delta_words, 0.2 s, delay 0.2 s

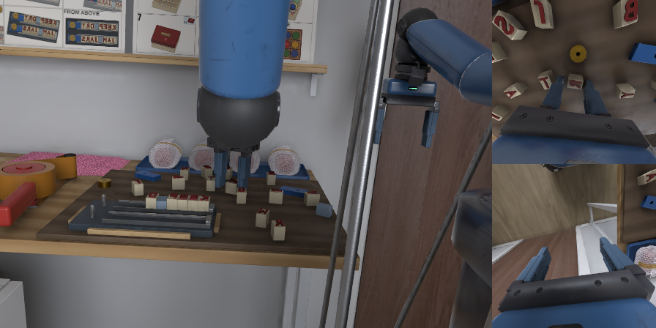R 335 152 853, 0 100 0, -100 0 6, 94. L -16 254 809, -1 100 1, 91 1 -42, 40. Base. Camera 288, 1 25 97, 100 -6 0

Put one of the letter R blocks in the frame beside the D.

R right 0 L right 0 tipaway 0 close 28 B500500500
